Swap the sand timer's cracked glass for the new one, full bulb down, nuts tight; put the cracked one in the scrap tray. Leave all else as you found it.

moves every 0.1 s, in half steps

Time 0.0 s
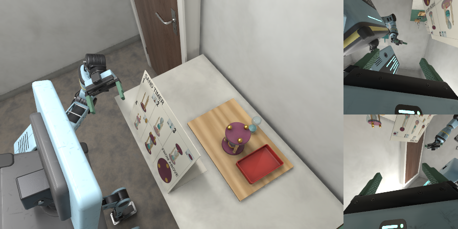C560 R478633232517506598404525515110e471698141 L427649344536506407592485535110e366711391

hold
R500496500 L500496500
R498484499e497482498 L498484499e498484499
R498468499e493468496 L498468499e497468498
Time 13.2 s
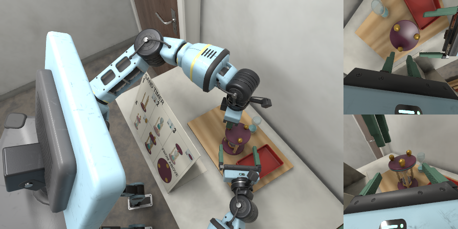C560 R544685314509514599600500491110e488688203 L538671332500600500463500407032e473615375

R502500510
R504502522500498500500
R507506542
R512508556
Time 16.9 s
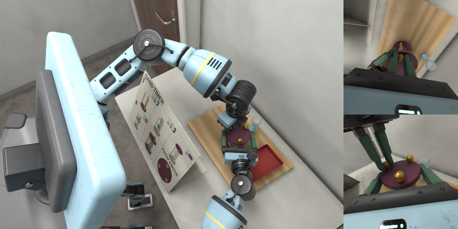C560 R547687330509514599600501491095e488685221 L539683333500600500572501569016e473610370

L501500498501382498500
L501500498503382499500
L502500501503382499500
L502500501501382498500e497474476
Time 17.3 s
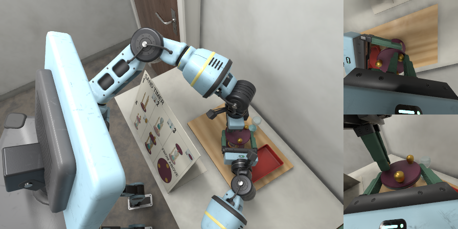C560 R547687330509514599600501491095e488685221 L539683333500600499491501600016e473606366

L502500501503384499500
L500500500503382499500
L502500501503384499500
L502500501502386501500
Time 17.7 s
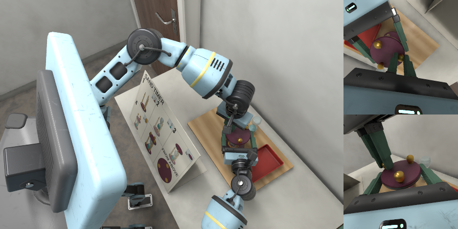C560 R547687330509514599600501491095e488685221 L539683333501600500423501564016e472600361

L500500500502386501500e500492487
L499500502502386501500e503498495
L499500502502388501500e503502499
L500500500502388501500e503502499
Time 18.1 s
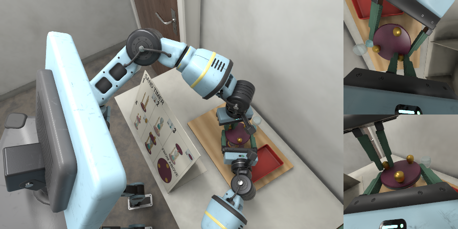C560 R547687331509514599600501491095e488685221 L539683333500600500404500474016e472599359

L500500500502392501500e503502499
L500500500502422501500
R500500500 L500500500500468500500
hold
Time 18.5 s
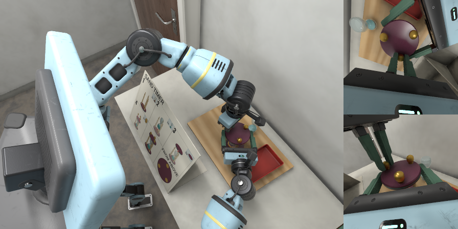C560 R547687331508514599600500491095e488685221 L539683333500600500425500434016e472599358

hold
L501500498500550500510e505538543
L501500498500600500500e510576575
L502500505498614499500e508582572
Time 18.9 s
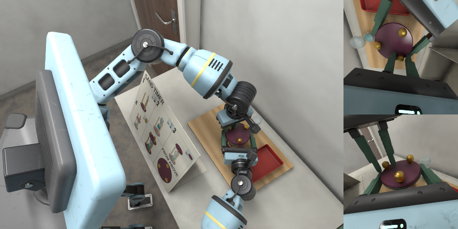C560 R547687331508514599600501491095e488685221 L539683332500600501403500475026e473607367

L502500505498616499500
L500500500500618500500
L499500497500618500500
L500502500499616502500
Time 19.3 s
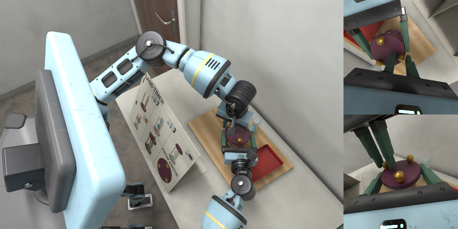C560 R547687331508514599600500491095e488685221 L539683333500600501414500551026e474615373

L500500500499616502500
L500500500498616499500
L500500500498616499500
L500502500500618500500e500510504
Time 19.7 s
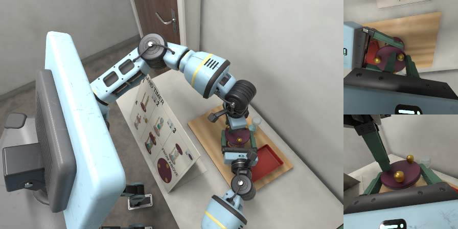C560 R547687331508514599600500491095e488685221 L539683333500600500497500600026e474620375

L501500498500618500500
L501500498500618500500
L500500500499618502500
L500500500499616502500e501510503
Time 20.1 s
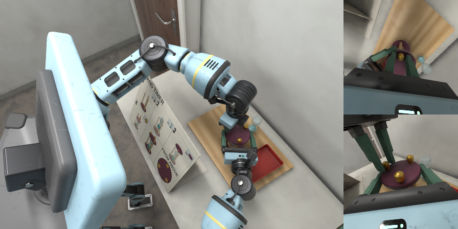C560 R547687331508514599600500491095e488685221 L539683332500600500576500565026e475623376

L499500502498618499500
L500500500498616499500
L500502500500616500500
L500500500500618500500e502506501
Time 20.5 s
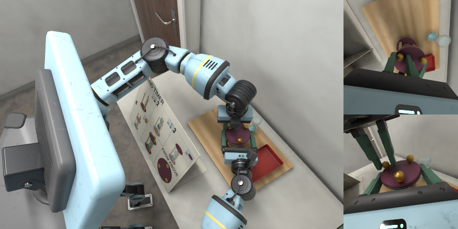C560 R547687331508514599600500491095e488684221 L539683333500600500600500494026e475625377

L500498500499618502500
L500500500499616502500
L500500500500616500500
L499500502500618500500e499504502
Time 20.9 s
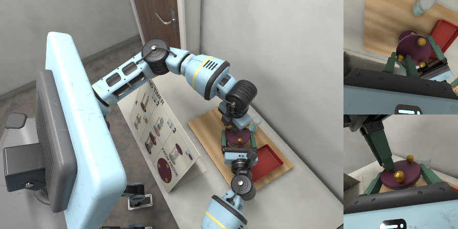C560 R547687331508514599600501491095e488685221 L539683333500600500548500412026e475628377

L500500500500600500484
L501502498500516500500
L501502498500430500500
L500502500500390500500
